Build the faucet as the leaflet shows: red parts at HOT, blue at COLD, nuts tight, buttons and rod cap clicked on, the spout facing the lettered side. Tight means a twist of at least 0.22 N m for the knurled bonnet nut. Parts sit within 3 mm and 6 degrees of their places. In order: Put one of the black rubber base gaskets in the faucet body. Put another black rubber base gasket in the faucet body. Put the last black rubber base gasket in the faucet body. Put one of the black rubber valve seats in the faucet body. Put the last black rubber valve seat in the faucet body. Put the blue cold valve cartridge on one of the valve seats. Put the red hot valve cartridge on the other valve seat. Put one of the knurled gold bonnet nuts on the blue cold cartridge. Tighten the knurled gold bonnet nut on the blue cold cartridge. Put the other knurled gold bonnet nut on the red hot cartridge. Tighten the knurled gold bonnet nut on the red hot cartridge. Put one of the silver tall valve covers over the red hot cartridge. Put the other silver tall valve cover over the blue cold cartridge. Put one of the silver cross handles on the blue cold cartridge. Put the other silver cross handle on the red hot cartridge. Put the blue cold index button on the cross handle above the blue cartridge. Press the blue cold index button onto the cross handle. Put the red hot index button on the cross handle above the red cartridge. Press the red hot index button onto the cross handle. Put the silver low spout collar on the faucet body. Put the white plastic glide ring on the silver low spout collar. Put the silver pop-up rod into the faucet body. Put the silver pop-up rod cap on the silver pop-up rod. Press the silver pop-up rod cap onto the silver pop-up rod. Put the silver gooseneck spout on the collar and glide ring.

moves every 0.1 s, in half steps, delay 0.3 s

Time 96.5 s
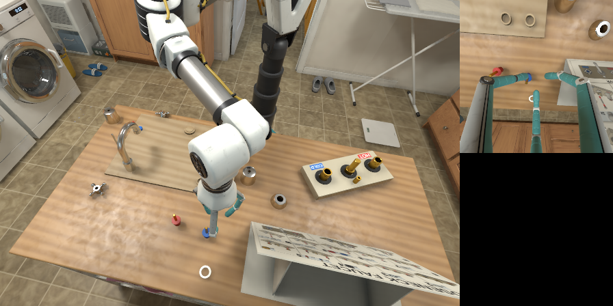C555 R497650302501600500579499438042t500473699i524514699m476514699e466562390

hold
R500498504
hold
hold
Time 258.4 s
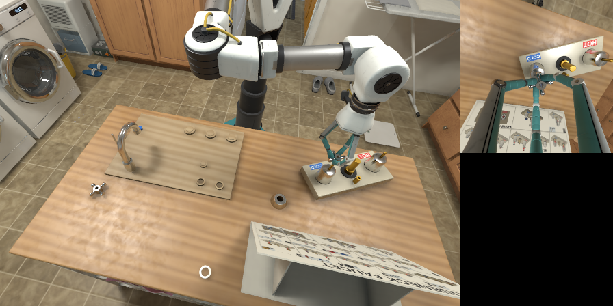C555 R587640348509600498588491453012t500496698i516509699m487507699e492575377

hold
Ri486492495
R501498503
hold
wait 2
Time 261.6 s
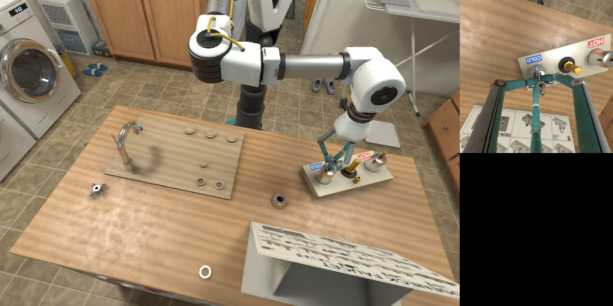C555 R587647348507600500587494451012t500496698i516509699m487507698e494577377

hold
hold
R500498504i485492495m515495495
hold
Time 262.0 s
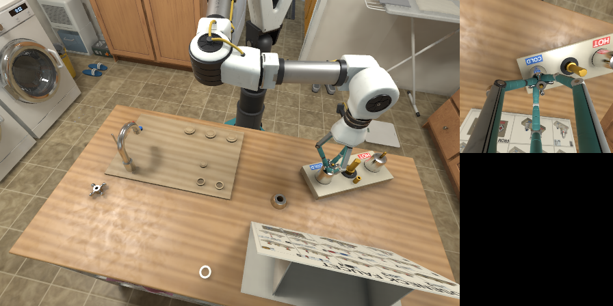C555 R587651348507600500587494451012t500496698i516509699m487507698e494580377

Rt500503499i493496498m508497498
R500494504t500501500i500501500m500499500
R501492503t500499500i501501500m499500500
R501488503t500498500i501501500m499501500
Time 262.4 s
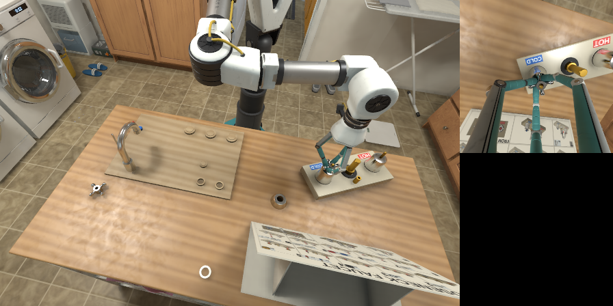C555 R587651348507600500587494451012t500496699i516509699m487507698e494580377

R501488503t500498500i502500500m499501500
Rt500497500i502501500m499502500
Rt500488500i506503500m494505500
Rt500487500i504503500
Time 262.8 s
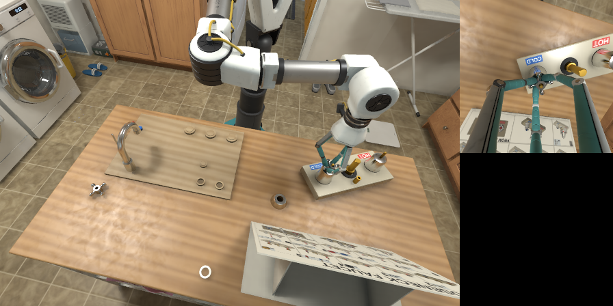C555 R587650348507600500587494451017t500494699i518510699m484507699e494580377

R501496503t500489500i502501500
Ri498499500m499501500
Ri497498500m502499500
Ri497498500m503498500
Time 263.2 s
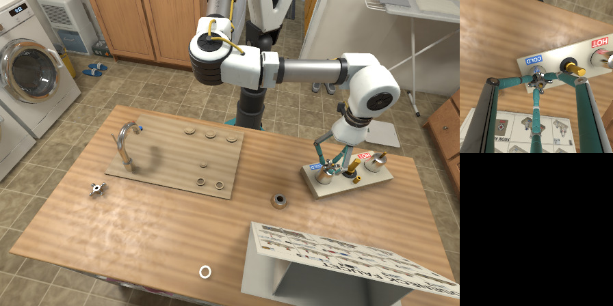C555 R587650348507600500587494451033t500481699i523513699m479512699e494579377

Rt500501500i498499500m501499500
R499500502t500504500i496498500m504498500
R501504503i496498500
R500506504t500504500i496498500
R500506504t500504500i496498500m504498500
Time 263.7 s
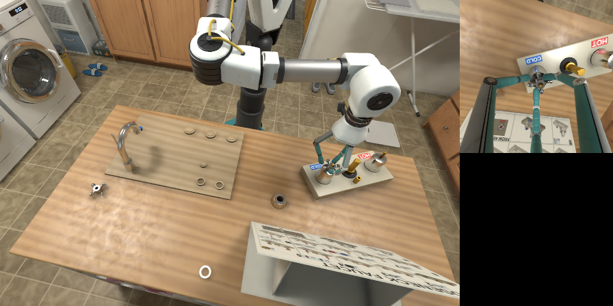C555 R587650348507600500587494451031t500479699i519511699m481511699e495579377

Ri500501500m499500500
R499502502t500503501i501500500
Rt500503501
Rt500504500
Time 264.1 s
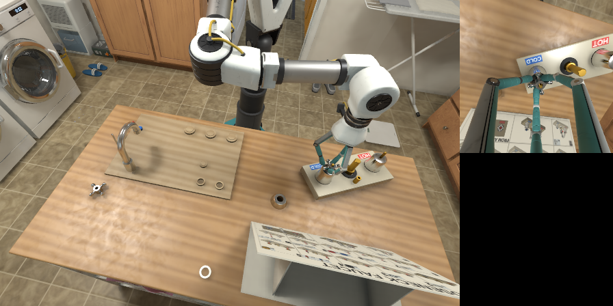C555 R587651348507600500587494451023t500484699i516509700m483509699e495580377

R501498503500496500500t500506500m500501500
R501498503500492500500t500506500
R499496502500490500500t500505500
R499496502500488500500t500502500i499500500
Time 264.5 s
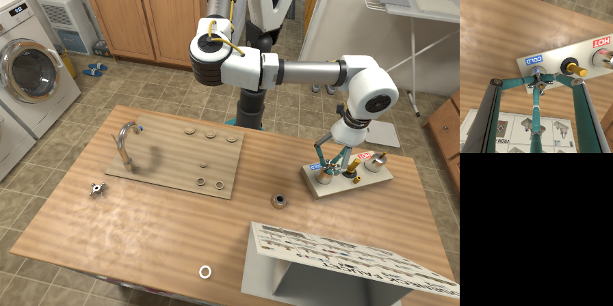C555 R587651348507600500587494451021t500488700i517509700m482509699e494580377

R499496502500490500500t500504498i493496498m506496499
R501498503500492500500t500508497i488493496m511493497
R501498503t500510495i485491494m514492495
Rt500509496i486493495
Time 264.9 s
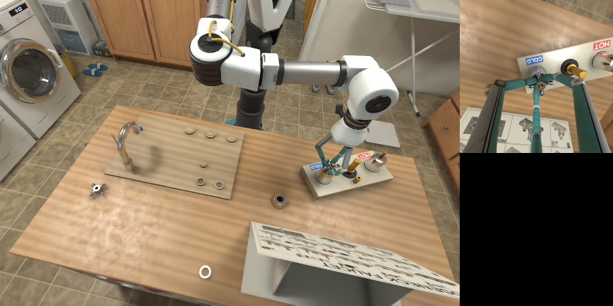C555 R587651348507600501589494456018t500494700i517510700m483510699e494580377

hold
hold
R501494503t500506498i490495497m509495497
R501492503t500502499i497498499m503498499
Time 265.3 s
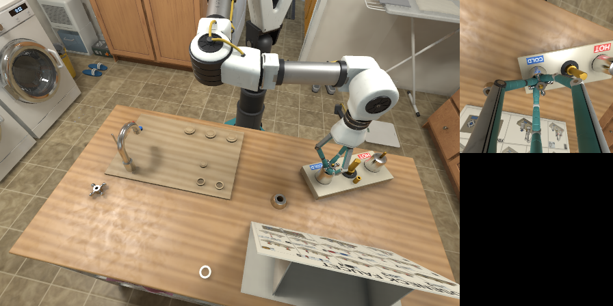C555 R587651348507600501591494459012t500496698i515508699m485508699e495580377

R501490503t500499500i501500500m499500500
R501488503t500499500i501501500m499501500
Rt500498500i501501500m498501500
R501490503t500498500i502501500m498502500
Rt500492500i504503500m495503500
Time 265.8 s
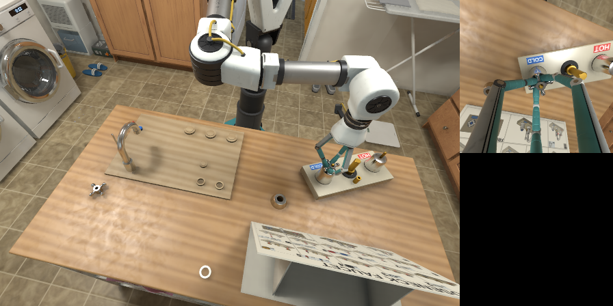C555 R587651348507600501591494459014t500495698i516508699m484508699e495580377

Rt500487500i505504500m495503500
Rt500488501i503503500m497502500
Ri500501500m501500500
Ri498499500m503499500
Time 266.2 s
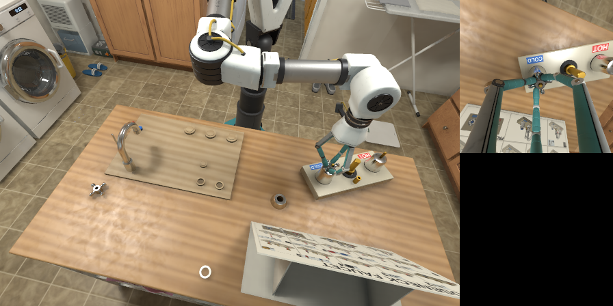C555 R587650348507600501591494459021t500491699i518509699m481510699e495579377

Rt500499500i497498500m503498500
R499500504t500505500i496498500m503498500
R499504504i496498500m503498500
R499506504i496498500m503498500
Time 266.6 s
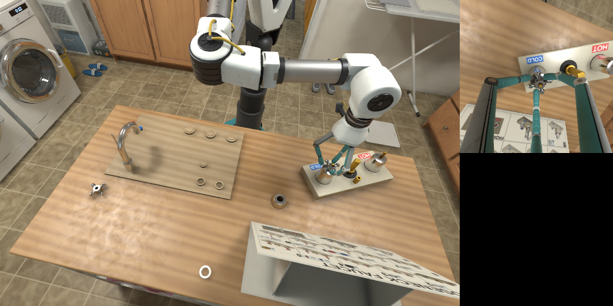C555 R587650348507600501591494459032t500479699i520512699m480512699e495579377

R501506503t500505500i496498500m503498500
R501504503t500505500i496498500m504498500
Rt500505500i500501500m499501500
Rt500505500i501501500
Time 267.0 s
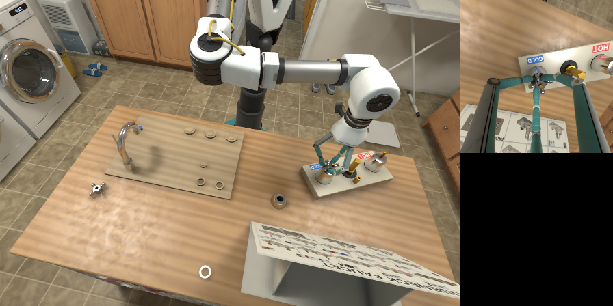C555 R587650348507600501591494459023t500484699i516509699m483510699e495580377

R500500504500504500500t500505500
R501498503500508500500t500505500
R500496504500510500500t500505500
R500496504500510500500t500502499i495497498m504498499
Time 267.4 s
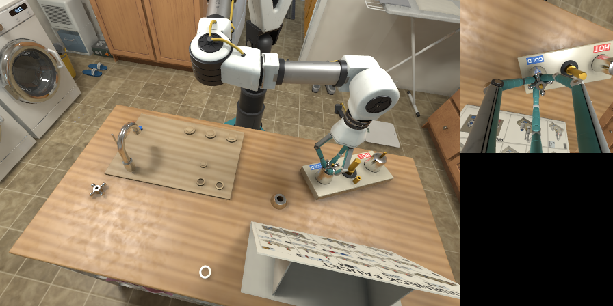C555 R587651348507600501591494459019t500490699i516509700m483509699e495580377

R500496504500510500500t500506497i489494496m509495497
Rt500505497i491495497m508495498
Rt500505498i491496498m509495498
Rt500506498i491496497m509495497
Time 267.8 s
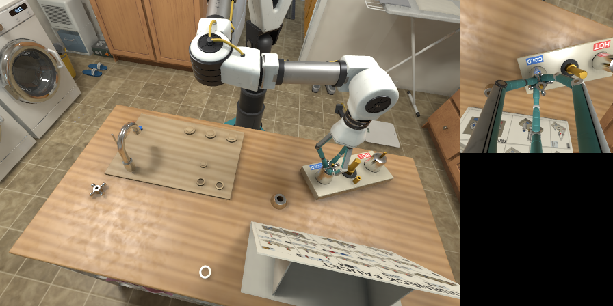C555 R587651348507600501589494455016t500495700i516509700m483510699e494580377

R501498503
Ri491495497m509495497
hold
hold
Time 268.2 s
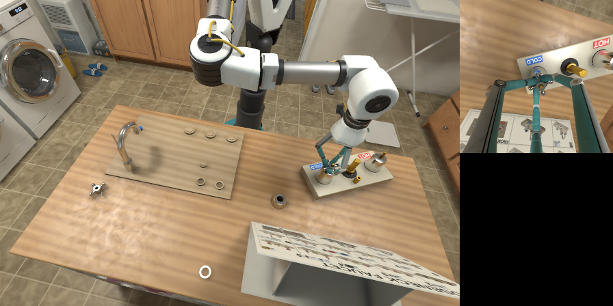C555 R587651348507600501588494452013t500496698i514508699m484509699e494580377

R501496503498504499500
R500496504498510499500e496494499
hold
R500496504499508502500
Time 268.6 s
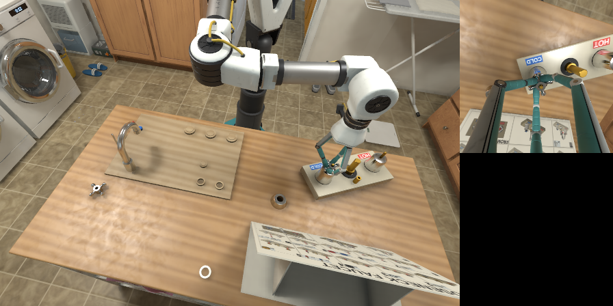C555 R587651348507600501588494452013t500496699i514507699m484509699e495580377

Ri491496497m509494497
hold
R501498503500502500500
hold
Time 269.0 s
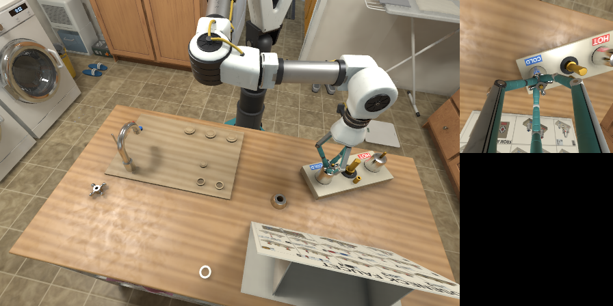C555 R587651348507600500585494448013t500496699i514507699m484509699e494580377

hold
hold
R501494503t500503499i495498499m505497499
R501492503t500501500i499500500m500500501
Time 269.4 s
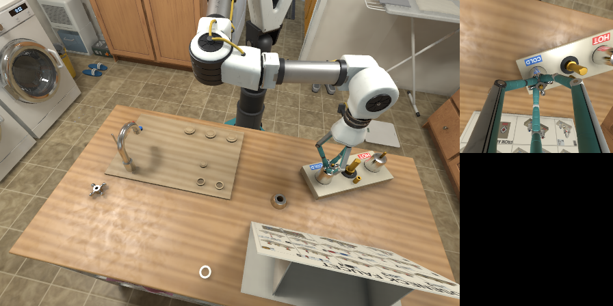C555 R587651348507600500585494447013t500496699i514508699m484508699e495579377

R501490503t500499500i501501500m499500500
R501488503t500498500i501501500m499501500
Rt500498499i502501499m498501499
R501492503t500497500i502501500m498502500
Rt500488500i506504500m494504500
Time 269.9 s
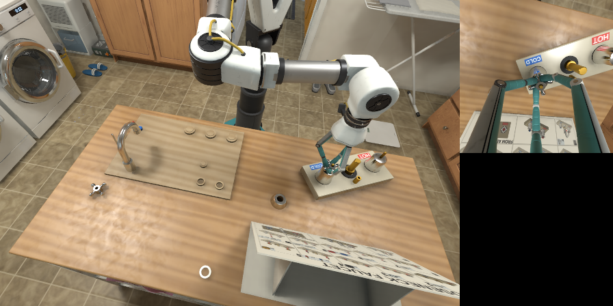C555 R587651348507600500585494447015t500495699i515508700m483509700e495579377

Rt500487501m496503500
Rt500489500i503502500m498501500
Ri499500500m502499500
Rt500498500i497499500m503499500
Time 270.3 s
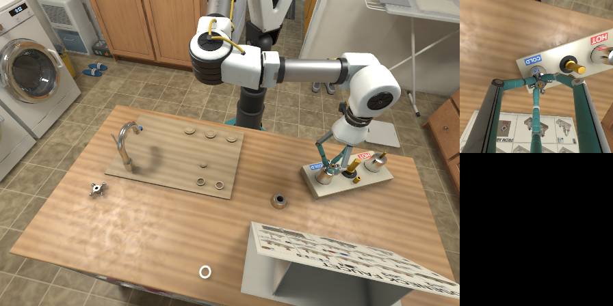C555 R587650348507600500585494447023t500490699i518510699m480511699e495579377

Ri497499500m503498500
R495484502500498500500t500497500i501501500m500501500
R489460502t500497500m499501500
R460448499500494500500
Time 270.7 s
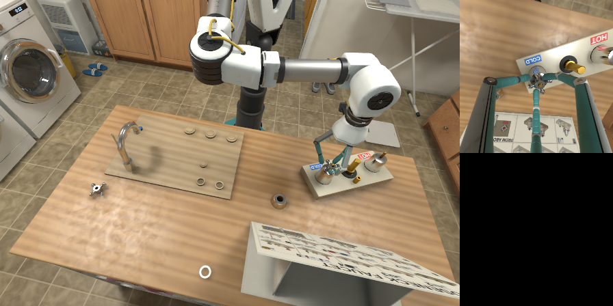C555 R587650348507600500585494447033t500479699i520512699m479512699e495579377

R420456497499492502500
R383478493499488502500
R360496491499486502500
R350506489499484502500
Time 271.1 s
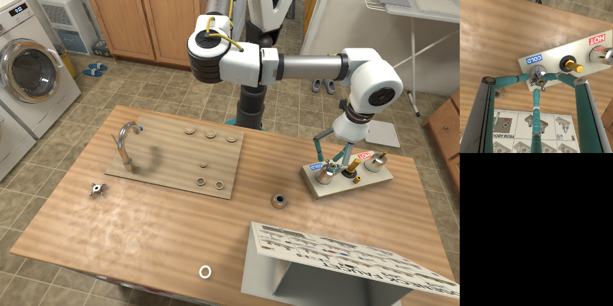C555 R585646348507600500585494448036t500476699i521512699m479512699e493577377

R349510491499482502500
R349512491499482502500e379478548
R349514491501482503500e386470551
R350512489501484503500
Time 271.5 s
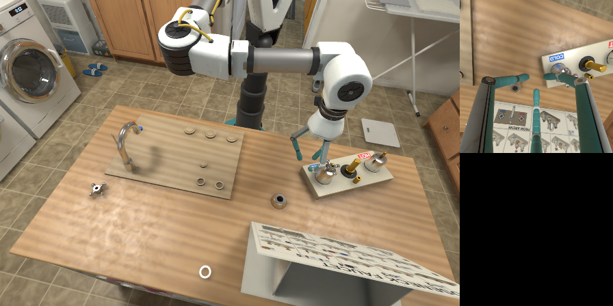C555 R565644346506600500589494454036t500476699i521512699m479512699e475575381

R349512491501484503500
R349512491499484502500
R349512491499484502500
R352510490499484502500
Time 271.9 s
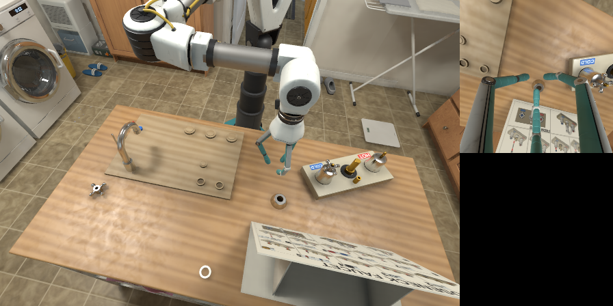C555 R540646344506600500593495463036t500476699i521512699m479512699e456571389

R350512489499484504500
R350512489499482504500
R349512491499482504500
R349510491499482502500
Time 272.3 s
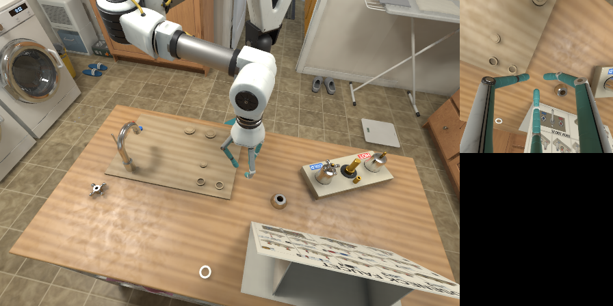C555 R516649343505600501596495472036t500476699i521512699m479512699e441566399

R349510491499484502500
R349512491499484502500
R349512491499484502500
R350512489499484504500
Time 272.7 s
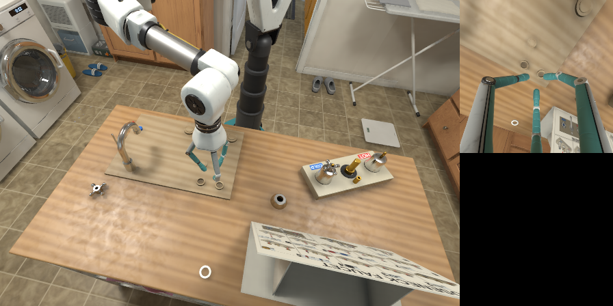C555 R492651341504600501598497481036t500476699i521512699m479512699e430561410

R349512491499484504500
R349512491499484504500
R351512492499484502500e485494522
R349510491499482502500
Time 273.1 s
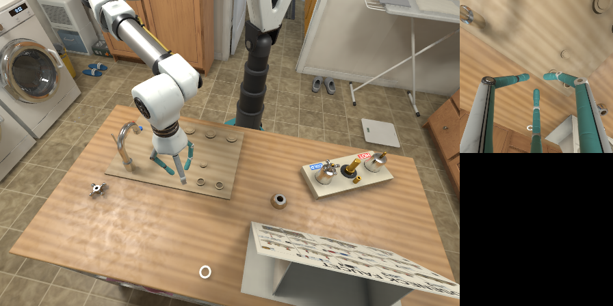C555 R467653339503600501599497490036t500476699i521512699m479512699e424556418

R350510489499482502500
R349510491499482504500
R351512492499484504500
R353512493497484503500
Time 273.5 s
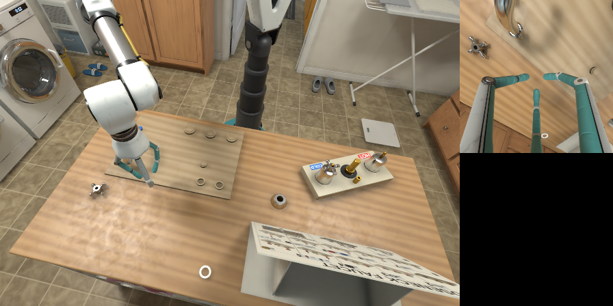C555 R443656337502600501600498499036t500476699i521512699m479512699e421554423

R355510492497484503500
R376516493499486504500
R412524496499490502500
R449526500499494502500
